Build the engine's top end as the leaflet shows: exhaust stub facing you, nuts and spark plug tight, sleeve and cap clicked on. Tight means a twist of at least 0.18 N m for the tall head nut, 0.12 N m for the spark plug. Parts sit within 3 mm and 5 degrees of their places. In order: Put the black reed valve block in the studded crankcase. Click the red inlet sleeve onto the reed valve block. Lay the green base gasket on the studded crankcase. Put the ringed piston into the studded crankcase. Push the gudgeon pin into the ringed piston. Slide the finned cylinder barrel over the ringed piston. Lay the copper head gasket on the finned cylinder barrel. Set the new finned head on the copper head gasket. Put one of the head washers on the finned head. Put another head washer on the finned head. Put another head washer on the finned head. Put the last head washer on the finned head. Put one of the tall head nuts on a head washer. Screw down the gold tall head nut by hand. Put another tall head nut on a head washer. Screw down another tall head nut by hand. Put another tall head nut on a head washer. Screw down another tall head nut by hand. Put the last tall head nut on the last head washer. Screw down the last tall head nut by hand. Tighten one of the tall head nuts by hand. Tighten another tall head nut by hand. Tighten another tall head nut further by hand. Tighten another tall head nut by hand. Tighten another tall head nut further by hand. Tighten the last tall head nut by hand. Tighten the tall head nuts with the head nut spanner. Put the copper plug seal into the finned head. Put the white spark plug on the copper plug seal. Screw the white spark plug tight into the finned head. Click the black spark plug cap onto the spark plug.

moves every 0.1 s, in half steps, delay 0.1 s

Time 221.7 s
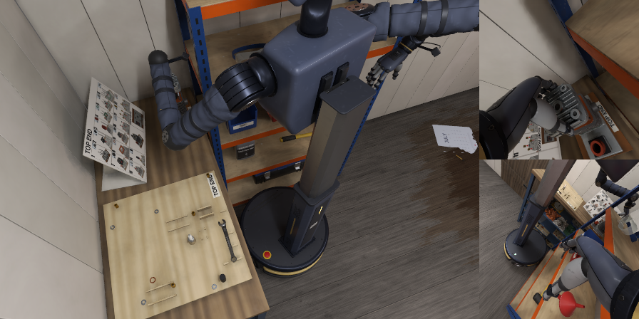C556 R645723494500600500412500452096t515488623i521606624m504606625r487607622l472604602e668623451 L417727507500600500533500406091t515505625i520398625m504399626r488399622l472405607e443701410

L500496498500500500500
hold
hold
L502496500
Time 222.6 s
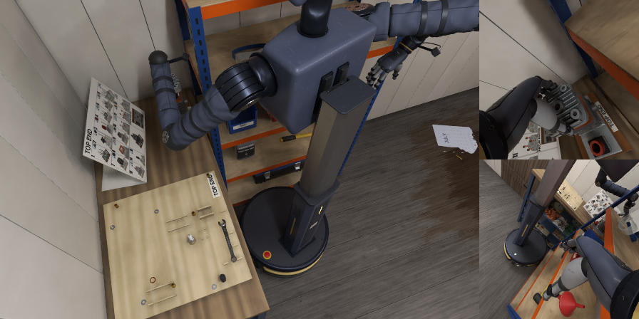C556 R645723494500600500412500452096t515488623i521606624m504606625r487607622l472604602e668623451 L417727507500600500533500406091t515505625i520398625m504399626r488399622l472405607e443702410

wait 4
Lt501431489
L500494500
hold
hold
L500496498
hold
hold
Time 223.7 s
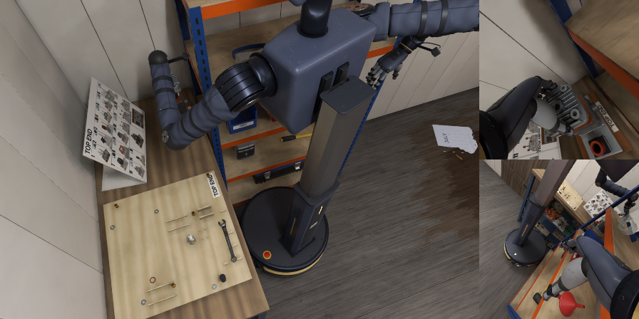C556 R645723494500600500412500452096t515488623i521606624m504606625r487607622l472604602e668623451 L417727507500600500533500406091t515505625i520398625m504399626r488399622l472405607e443701410

L502500498500502500500
L500506498
L500508498500502500500
L500508500
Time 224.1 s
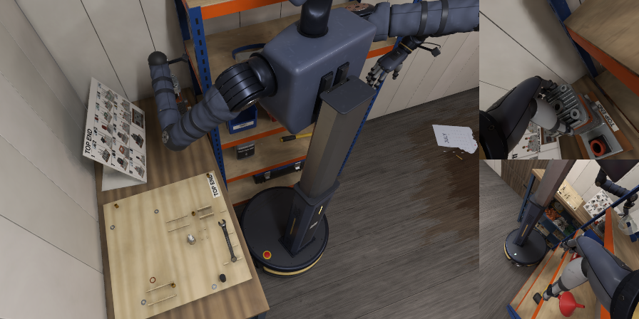C556 R645723494500600500412500452096t515488623i521606624m504606625r487607622l472604602e668623451 L417728507500600500532500405091t515505625i520398625m504399626r488399622l472405607e443702409

L500506500t502432489i500536502m501526498
L502506500
L502506500
L502508500
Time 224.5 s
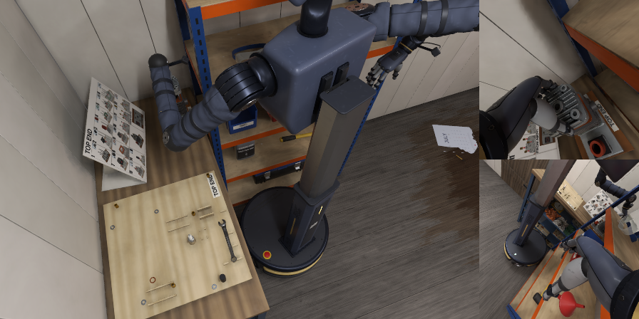C556 R645723494500600500412500452096t515488623i521606624m504606625r487607622l472604602e668623451 L417730507500600500532500405091t515505625i521398625m504399626r488399622l472405607e443702409

L500506500
hold
hold
hold
hold
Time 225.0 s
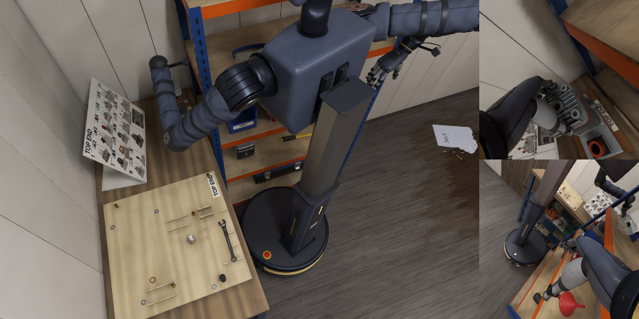C556 R645723494500600500412500452096t515488623i521606624m504606625r487607622l472604602e668623451 L417732507500600500532500405091t515505625i521398625m504399626r488399622l472405607e444703409

hold
L500506500
L502516498
L502524498
L500524500
L500524500
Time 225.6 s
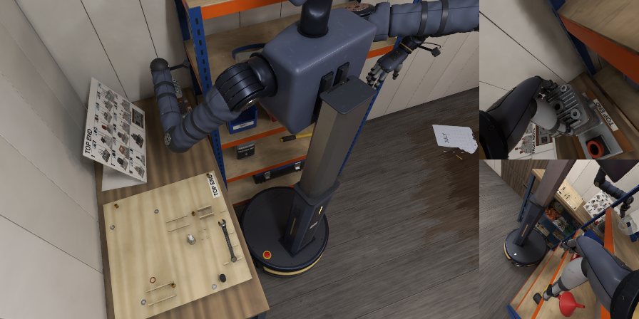C556 R645723494500600500412500452096t515488623i521606624m504606625r487607622l472604602e668623451 L417736507500600500532500405091t515505625i521398625m504399626r488399622l472405607e445703408

L500524500
L500520500
L502514500
L502506500
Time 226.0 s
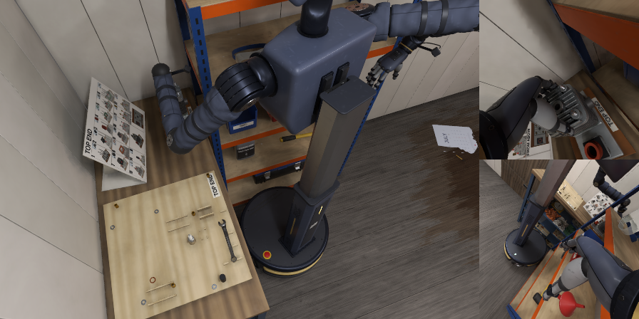C556 R645723494500600500412500452096t515488623i521606624m504606625r487607622l472604602e668623451 L417742507500600500532500405091t515505625i521398625m504400626r488399622l472405607e446705408

hold
hold
Lm500526499r500512502
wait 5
L500496500
hold
hold
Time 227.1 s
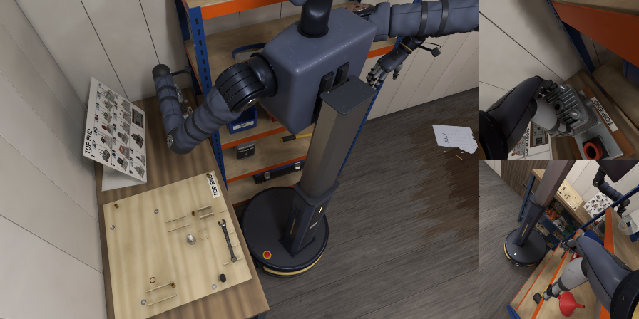C556 R645723494500600500412500452096t515488623i521606624m504606625r487607622l472604602e668623451 L417742507500600500532500405091t515505625i521398625m504400626r487399623l472405607e446705408

hold
hold
L500496500
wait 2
L500500500t501451498i500525503m501518500r500508501l500499500
L500502500t500486502i500507502m500505500r500502500
L500504500t500501500i500499500m500499500r500499500
L500506500t500502500i500498500m500498500r500498500l500498499
Lt500502499i500498499m500497500r500496500l500497499
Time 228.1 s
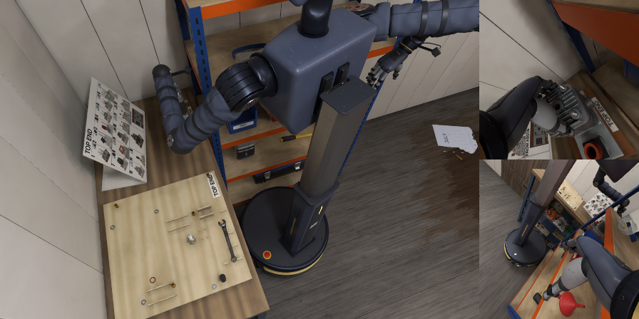C556 R645723494500600500412500452096t515488623i521606624m504606625r487607622l472604602e668623451 L417742507500600501532501405095t515507624i521396625m504399626r487399622l472404607e446705408

Lt500502499i500498499m500496499r500495499l500496498
Lt500511494i500490494m500489495r500489495l500486491
Lt500512494i500488492r500491495
Lt500508496i500491494
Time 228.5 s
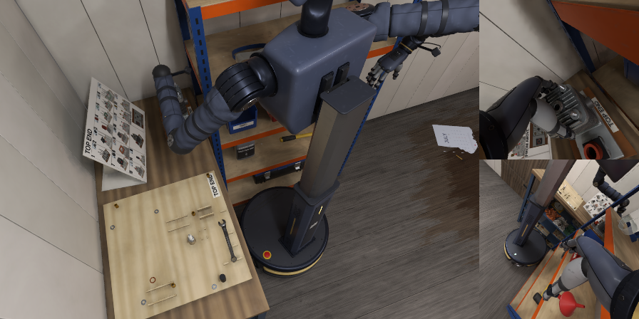C556 R645723494500600500412500452096t515488623i521606624m504606625r487607622l472604602e668623451 L417743507500600500532500405096t515513622i521392623m504392624r487392621l472399604e446705408

Lt500502499i500498499l500496497
L500498500l499497497
hold
L500492500
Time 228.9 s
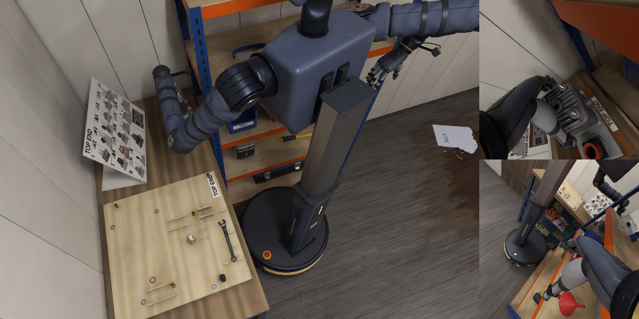C556 R645723494500600500412500452096t515488623i521606624m504606625r487607622l472604602e668623451 L417743507500600500532500405096t515520618i521385619m504386621r487386617l473391599e447705408

L500464500
L501438494500502500500
L502438471500510500500
L504454444500516500500
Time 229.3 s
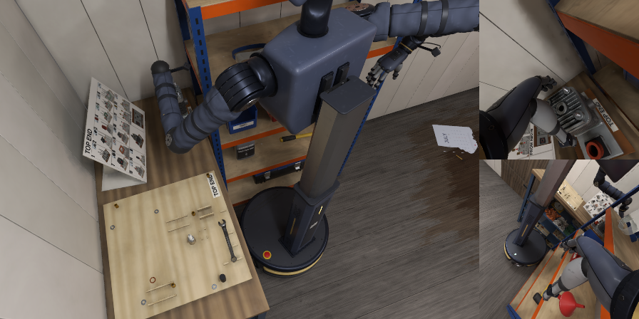C556 R645723494500600500412500452096t515488623i521606624m504606625r487607622l472604602e668623451 L417736507500600501531501405096t515520619i521386619m504386621r487386617l472391599e445703408

L506480417500518500500
L504500401500518500500
L502510393500516498500
L499516394500512498500
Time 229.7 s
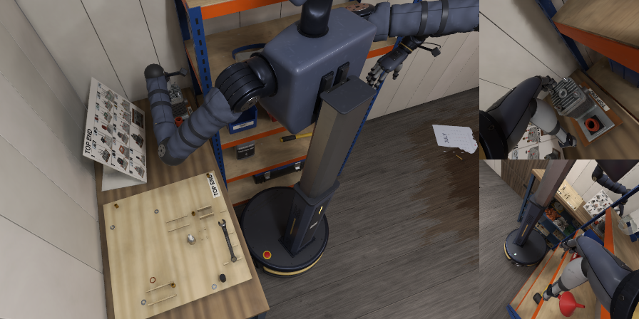C556 R645723494500600500412500452096t515488623i521606624m504606625r487607622l472604602e668623451 L418730490499600501519501402096t515520619i521386619m504386621r487386617l472391599e442700391

L495520395500510498500
L493524397498510500500
L489528398498508500500e520460407
L487530398500508498500e526462416
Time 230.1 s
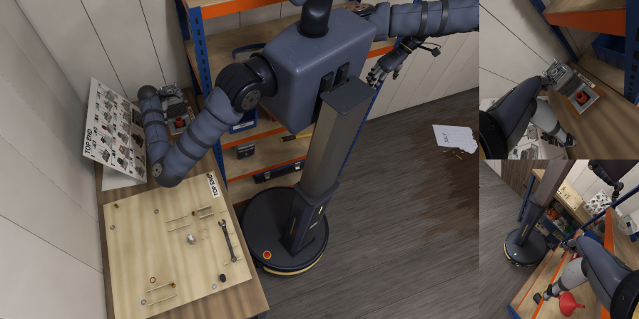C556 R645723494500600500412500452096t515488623i521606624m504606625r487607622l472604602e668623451 L418734467499600501510501401096t515520619i521386619m504386621r487386617l472391599e443692368

L485532399500506498500
L482536402500506500500
L480540404500506500500
L480540404498504500500
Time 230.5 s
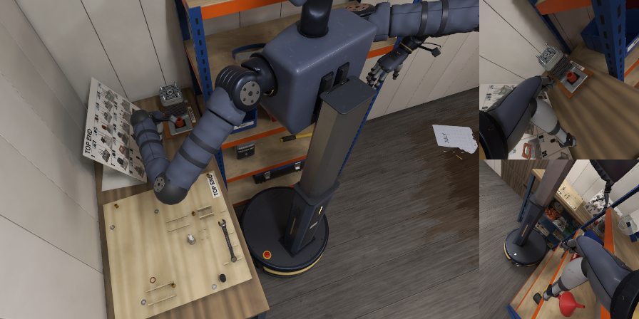C556 R645723494500600500412500452096t515488623i521606624m504606625r487607622l472604602e668623451 L415741445500600502505502400096t515520619i521386619m504386621r487386617l472391599e450684351

L480542404498504500500
L482542404500506500500
L482542404500506500500
L484544403498506500500
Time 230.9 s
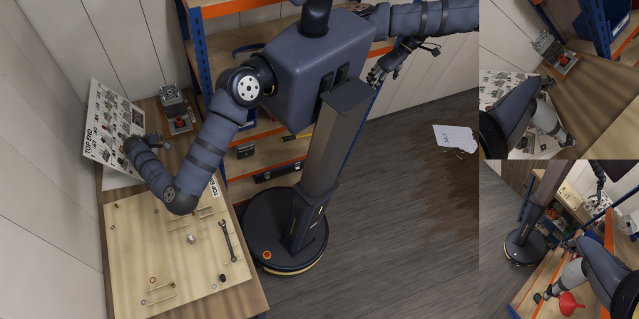C556 R645723494500600500412500452096t515488623i521606624m504606625r487607622l472604602e668623451 L411750424500600502502502400096t515520619i521386619m504386621r487386617l472391599e459682342

L486544403498506500500
L489542404498508498500
L492540403500508498500
L495536405500510500500
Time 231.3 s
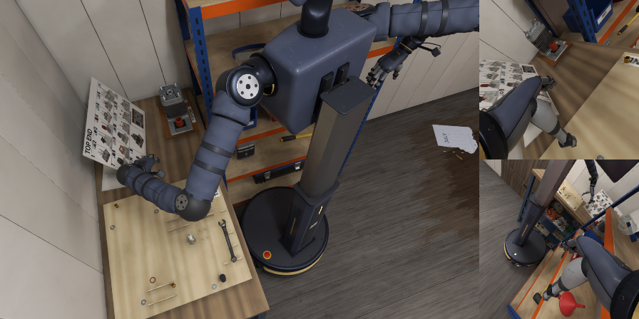C556 R645723494500600500412500452096t515488623i521606624m504606625r487607622l472604602e668623451 L409758406500600502498502400096t515520619i521386619m504386621r487386617l472391599e466683339

L501532412498510500500
L504530425498510500500
L505526439498510500500
L504522456500510500500
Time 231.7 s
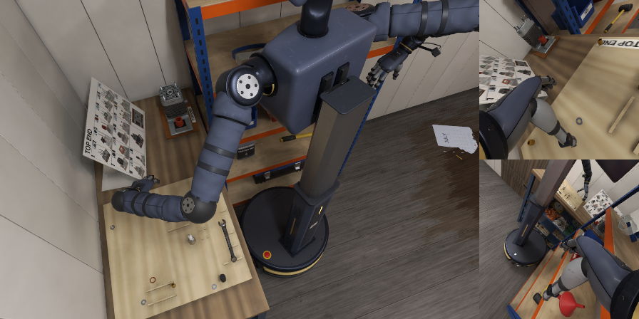C556 R645723494500600500412500452096t515488623i521606624m504606625r487607622l472604602e668623451 L409766384500600502490502401096t515520619i521386619m504386621r487386617l472391599e470685339

L503512477
hold
L500500500
hold
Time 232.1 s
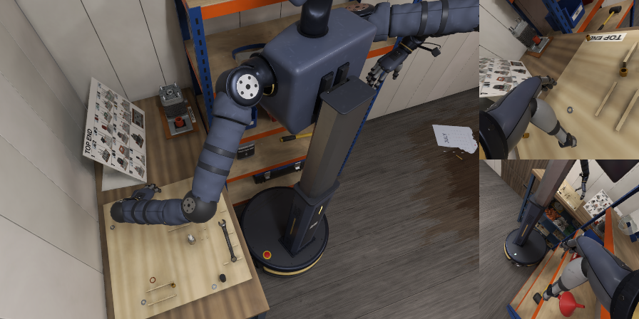C556 R645723494500600500412500452096t515488623i521606624m504606625r487607622l472604602e668623451 L409769378500600502485502401096t515520619i521386619m504386621r487386617l472391599e470686339

hold
hold
L498502500
hold
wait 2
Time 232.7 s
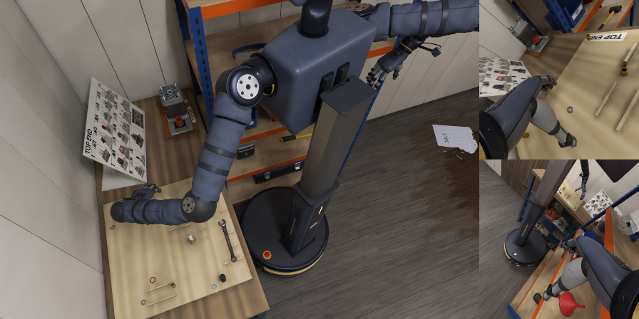C556 R645723494500600500412500452096t515488623i521606624m504606625r487607622l472604602e668623451 L409770378500600502485502401096t515520619i521386619m504386621r487386617l472391599e469686340

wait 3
Li500501501m500501500
Lt500498501i499503502m500515501r500508502
Lt500496503i497506503m500546492r500540500l501518507
Lt500494504i495507503m502564466r501566478l505554501
Lt500494503m502547457r503559453l507567474
Li498503502m502521465r503530456l505545453
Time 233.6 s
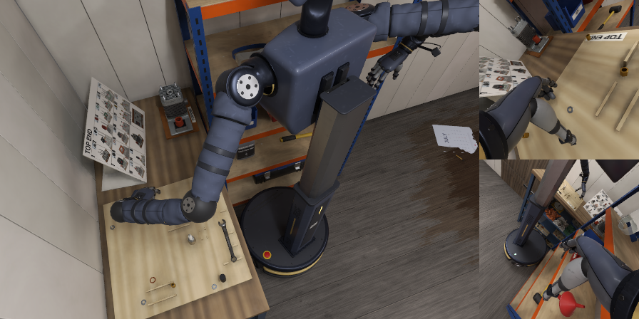C556 R645723494500600500412500452096t515488623i521606624m504606625r487607622l472604602e668623451 L409770378500600502485502401088t515517621i517391622m504435610r487430615l474417607e469686340

Lm501505484l503514463
hold
Lr500500498l500499496
Lr500500498l500500498
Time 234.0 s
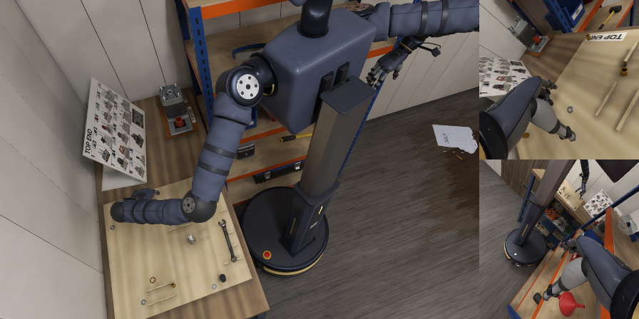C556 R645723494500600500412500452096t515488623i521606624m504606625r487607622l472604602e668623451 L409770378500600502485502401072t515512623i516394624m506456575r490460571l479461561e469686340

Lt500495501i500504501r500500496
Lt500484502i500516502
Lt500484499i500517497
Lt500487494i500513493
Lt500489488i500512483
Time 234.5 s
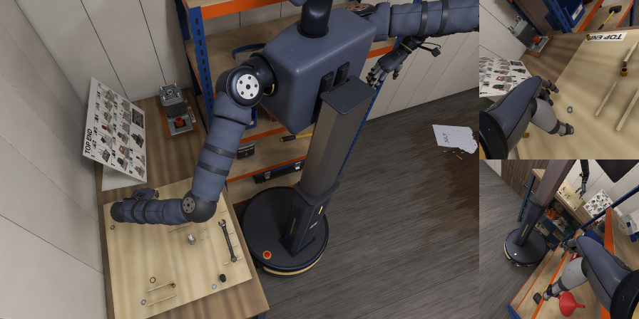C556 R645723494500600500412500452096t515488623i521606624m504606625r487607622l472604602e668623451 L409770378500600502485502401051t515499624i516410625m506456574r490460567l479461559e469686340

Lt500490485i500511486
Lt501488488i501510491
Lt501488494i501509498
Lt500494498i500504499m500500499r500499499
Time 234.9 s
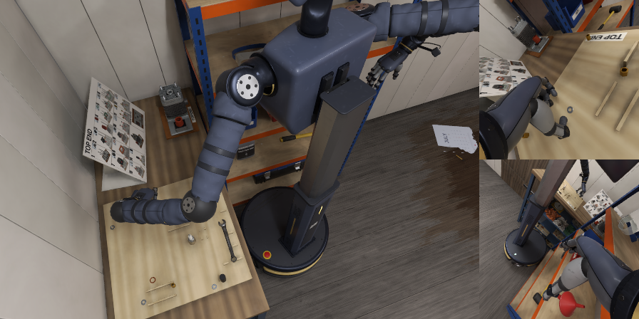C556 R645723494500600500412500452096t515488623i521606624m504606625r487607622l472604602e668623451 L409770378500600502485502401031t516486610i516424608m506456574r490460567l479461559e469686340

Lt500502499i500501500m499500500
Lt500500499i500502500m500500501
Lm500500501
Lt500497500
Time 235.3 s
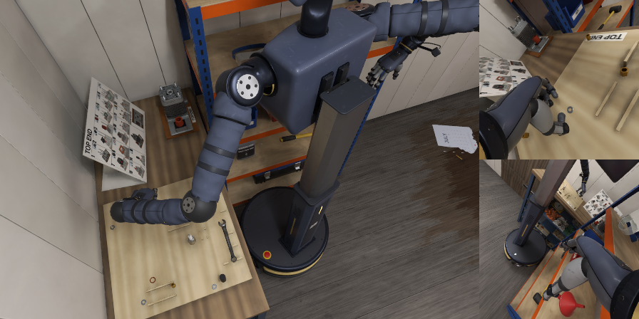C556 R645723494500600500412500452096t515488623i521606624m504606625r487607622l472604602e668623451 L409770378500600502485502401022t516480606i517429607m506457574r490459566l479461559e469686340

Lt500497500i500502499m500500499
Lt501486496i502514494m500500497r500500498l500500498
Lt501498500i500501500m500500499r500501500l501500500
Li499496502m500500501r500500501l500500501
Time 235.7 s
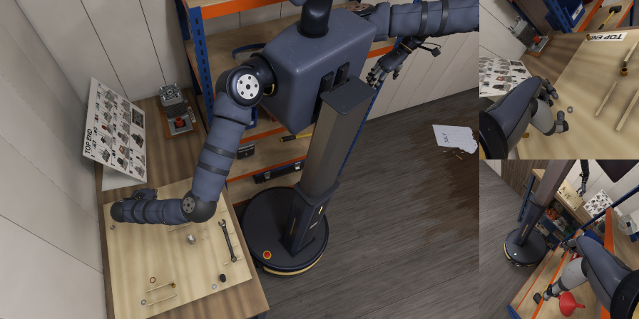C556 R645723494500600500412500452096t515488623i521606624m504606625r487607622l472604602e668623451 L409770378500600502485502401012t517473605i518436606m506457573r490459565l479461559e469686340

L500506500r500500501
L500514500
L500518500
L500518500
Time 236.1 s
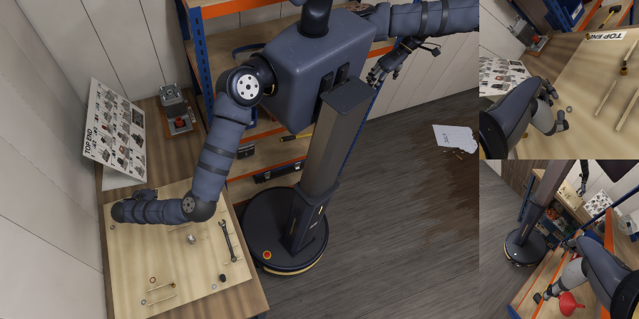C556 R645723494500600500412500452096t515488623i521606624m504606625r487607622l472604602e668623451 L409771378500600502485502401015t517475606i517432608m506457574r490460566l478461560e469687340

L502520498
L500520500
L500518500
L500518500
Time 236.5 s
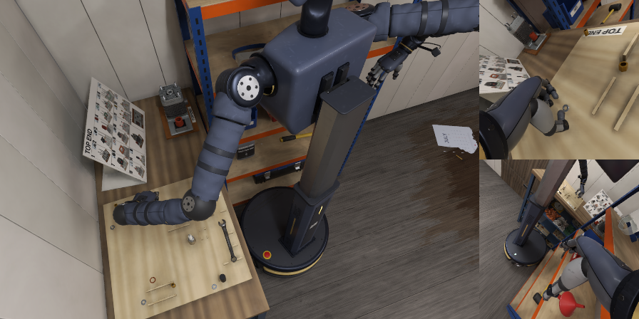C556 R645723494500600500412500452096t515488623i521606624m504606625r487607622l472604602e668623451 L409775378500600502485502401016t517475606i517432608m506457574r490460566l478461560e469689342

L500520500
L500520500
L500520500
L500520500
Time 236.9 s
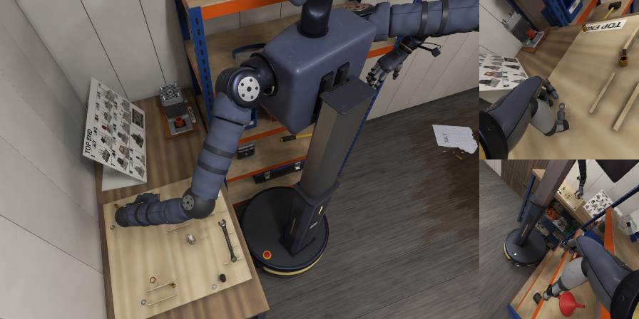C556 R645723494500600500412500452096t515488623i521606624m504606625r487607622l472604602e668623451 L409780378500600502485502401016t517475606i517432608m506457574r490460566l478461560e468692345

L500512500
hold
hold
hold
L500502500
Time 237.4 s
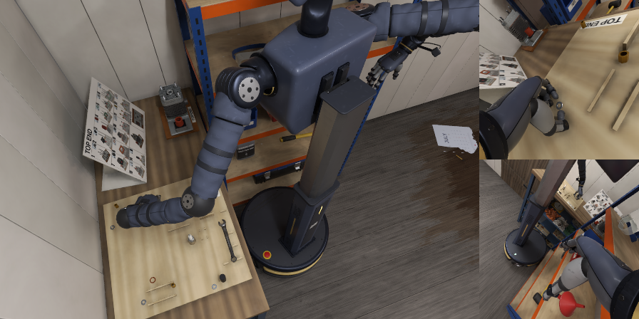C556 R645723494500600500412500452096t515488623i521606624m504606625r487607622l472604602e668623451 L409782378500600502485502401016t517475606i517432607m506457574r490460566l478461560e467693346

hold
hold
Lt500495500i500505500
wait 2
L500504500i500505500
Lt500499500
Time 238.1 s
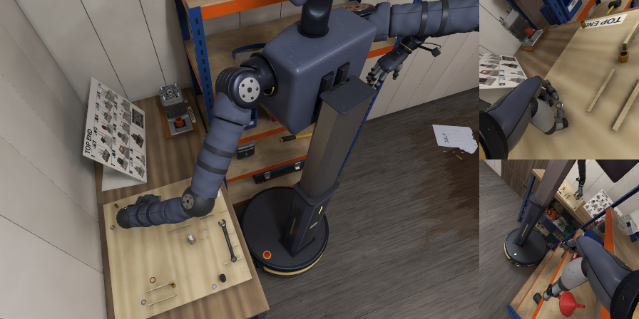C556 R645723494500600500412500452096t515488623i521606624m504606625r487607622l472604602e668623451 L409782378500600502485502401009t517471606i518436607m506457574r490460566l478461560e467693347

Lt500498501i500504501
Lt500497501i500504501
Lt500496500i500504500
Lt500500499i500501500
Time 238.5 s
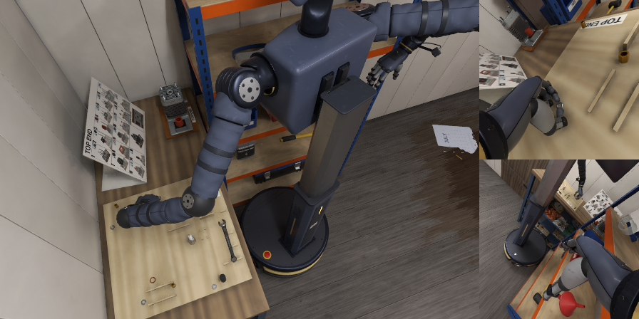C556 R646723494500600500412500452096t515488623i521606624m504606625r487607622l472604602e668623451 L409782378500600502485502401005t517469607i518440608m506457574r490460566l478461560e467693347

Lt501498498i501503498m500500499r500500499l501500499
L500504498t501496498i501504498m500500497r500500497l501500497
hold
Li501505498m500500497r500500497l501500497
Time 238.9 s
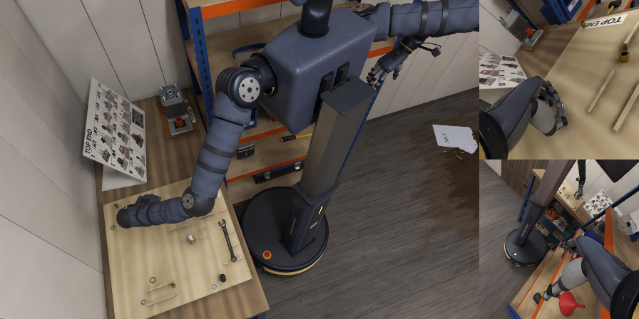C556 R645723494500600500412500452096t515488623i521606624m504606625r487607622l472604602e668623451 L409782378500600502485502401005t518468606i518440608m506457573r490460565l479461559e467693347

Lm500500497r500500497l501499497
Lm500500497r500500497
hold
Lm500500497r500499497l500500498
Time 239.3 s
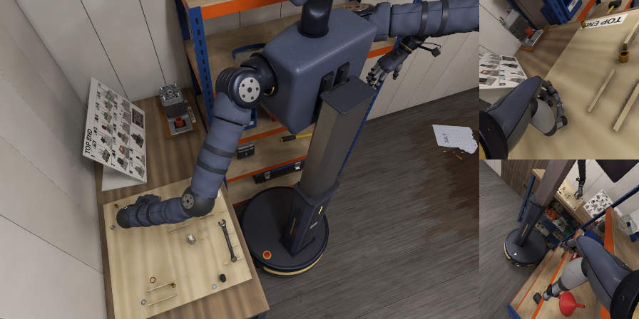C556 R645723494500600500412500452096t515488623i521606624m504606625r487607622l472604602e668623451 L409782378500600502485502401005t518468606i519440608m506457569r490460561l479460555e467693347

L500500500
L500496500m500500497r500499497l500500498
L500492500
L500486500m500499498r500499498l500499499
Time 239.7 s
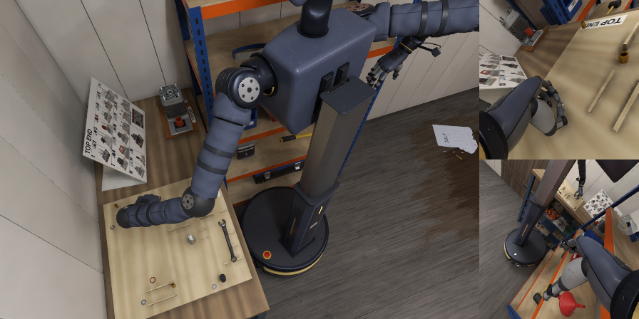C556 R645723494500600500412500452096t515488623i521606624m504606625r487607622l472604602e668623451 L409782378500600502485502401005t518468607i519440608m506456565r490459558l479460552e467693346

L501472506
L500450518
L501446543m500499499r499499499l500499499
L501460576500496500500
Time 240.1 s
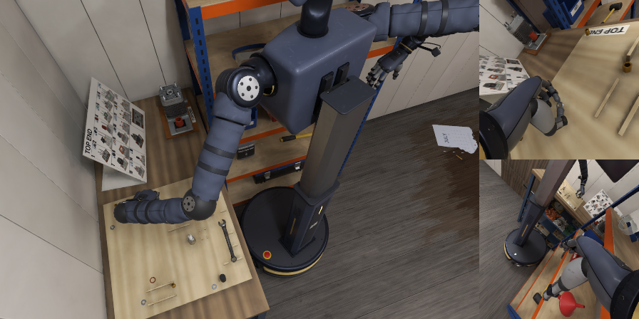C556 R645723494500600500412500452096t515488623i521606624m504606625r487607622l472604602e668623451 L409774381500600502485502401005t518468607i519440608m506455564r490458556l478459551e469690343

L502474598500494500500
L502480608500492500500
L504480608500492500500e479504515
L505478605502494500500e473502518
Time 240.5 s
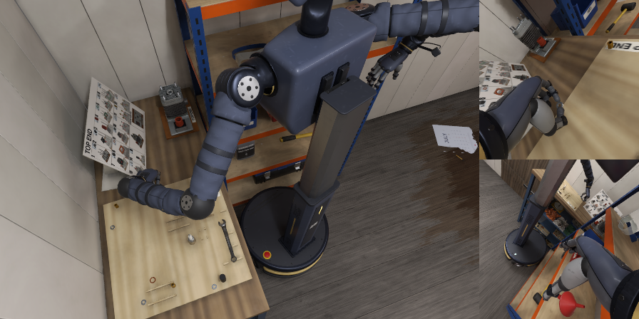C556 R645723494500600500412500452096t515488623i521606624m504606625r487607622l472604602e668623451 L409768402500600501490501400006t518468607i519440608m506455563r490458556l478458551e468689343

L507476603502496500500
L507472603
L507470603500498500500
L506466601
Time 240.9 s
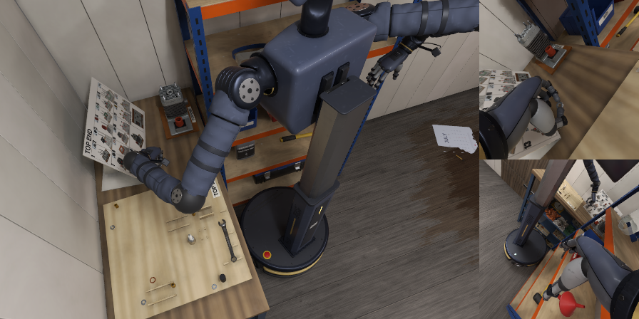C556 R645723494500600500412500452096t515488623i521606624m504606625r487607622l472604602e668623451 L411763424500600501493501400006t518468607i519440608m506455563r490458556l478458551e461690348

L508464601
L510462600502502500500
L512460598502504500500
L512460598500506500500
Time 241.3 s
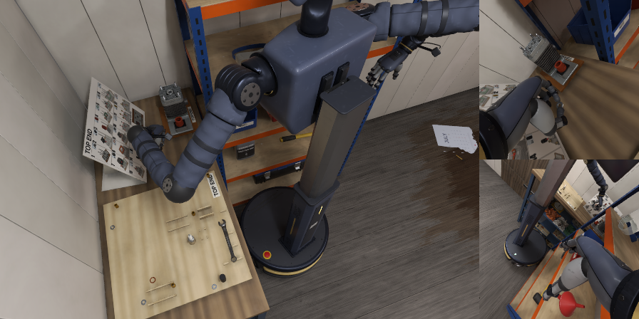C556 R645723494500600500412500452096t515488623i521606624m504606625r487607622l472604602e668623451 L412755447501600501492501400006t518468607i519440608m506455563r490458556l478458551e453693357

L512460600500508500500
L510460600502508500500
L512462600502510500500
L512462600500512502500
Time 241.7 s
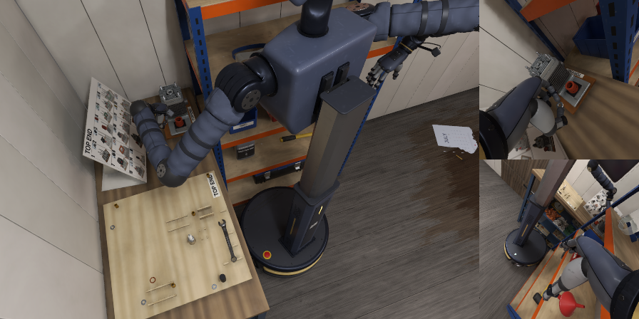C556 R645723494500600500412500452096t515488623i521606624m504606625r487607622l472604602e668623451 L414746468501600501486501401006t518468607i519440608m506455563r490458556l478458551e445696372

L512464600500512502500
L514466599502514500500
L515472601502516500500
L513476604500516500500
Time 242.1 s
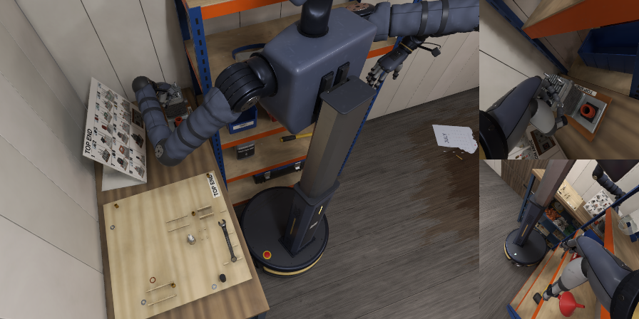C556 R645723494500600500412500452096t515488623i521606624m504606625r487607622l472604602e668623451 L417739490501600501476502403006t518468607i519440608m506455563r490458556l478458551e440699392

L512480598500516500500
L512488588500516500500
L510496574502514500500
L509504559502510502500
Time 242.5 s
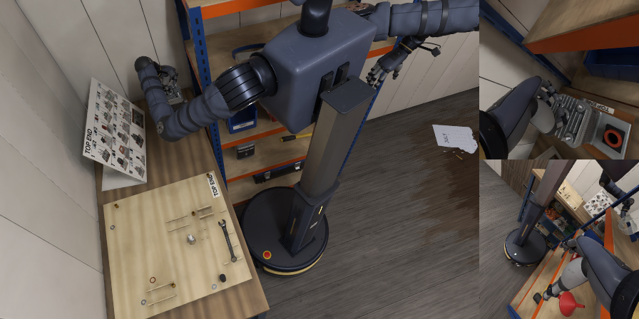C556 R645723494500600500412500452096t515488623i521606624m504606625r487607622l472604602e668623451 L419736511501600501464501407006t518468607i519440608m506455563r490458556l478458551e439696415

L504506538500508502500
L502502516
hold
hold
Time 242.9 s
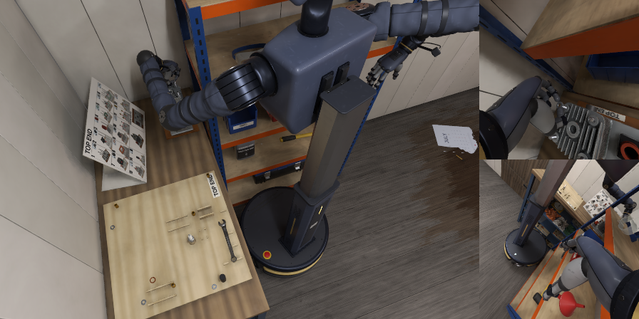C556 R645723494500600500412500452096t515488623i521606624m504606625r487607622l472604602e668623451 L420736518501600501460501408006t518468607i519440608m506455563r490458556l478458551e439694425

hold
L500500500
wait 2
L498504502
L498508502
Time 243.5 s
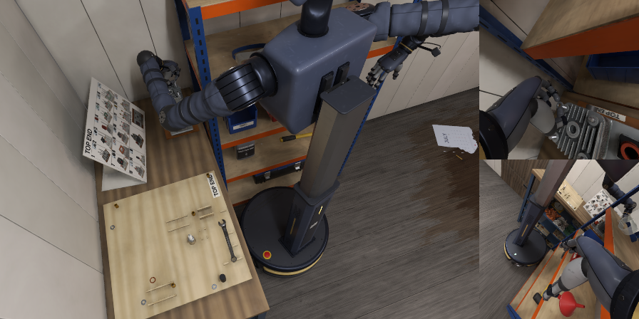C556 R645723494500600500412500452096t515488623i521606624m504606625r487607622l472604602e668623451 L420736518500600501460501408006t518468607i519440608m506455563r490458556l478458551e440694425

L498508502
L500510500
L500510500
L500512500
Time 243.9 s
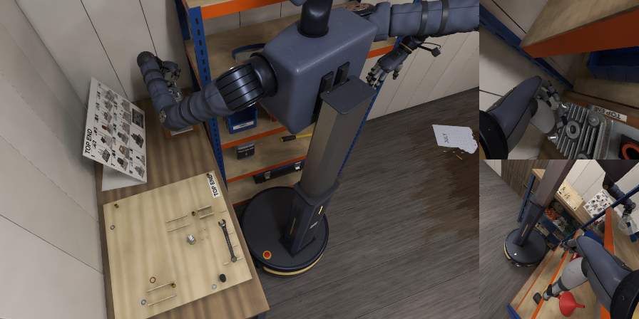C556 R645723494500600500412500452096t515488623i521606624m504606625r487607622l472604602e668623451 L420738518500600501460501408006t518468607i519440608m506455563r490458556l478458551e440694426

L500514500
L500516500
L500516502
L500510502
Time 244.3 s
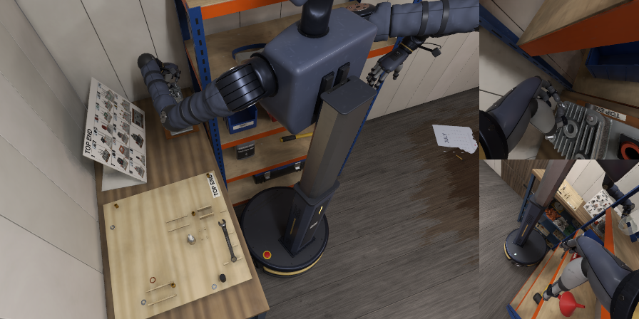C556 R645723494500600500412500452096t515488623i521606624m504606625r487607622l472604602e668623451 L420740518501600501460501408006t518468607i519440608m506455563r490458556l478458551e440695426

hold
L500502500t499496497r500499500
hold
hold
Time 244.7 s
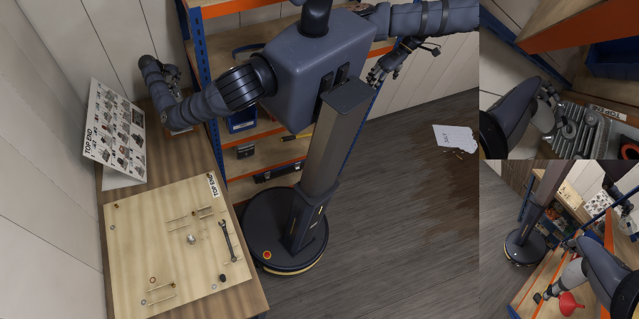C556 R645723494500600500412500452096t515488623i521606624m504606625r487607622l472604602e668623451 L420741518501600501460501408006t518468607i519440608m506455563r490457556l478458551e441695426

hold
L500500502
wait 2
Lt500498499i500502499
Lt501500500i500501500
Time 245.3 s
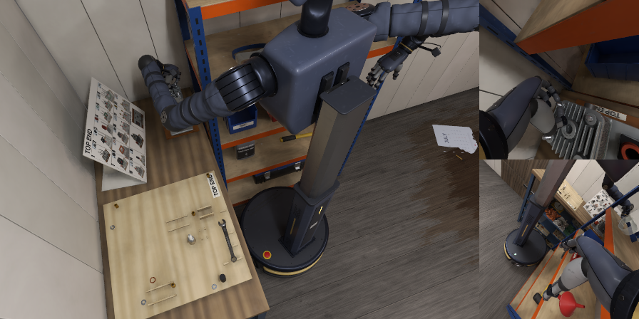C556 R645723494500600500412500452096t515488623i521606624m504606625r487607622l472604602e668623451 L420742518501600501460501408006t518468607i519440608m506455563r490457556l478458551e441695426

Lt500502500i500498500
Lt500503500i500497500
Lt500505501i500495500
Lt499506500i499493500m500501503r500501502l500501501
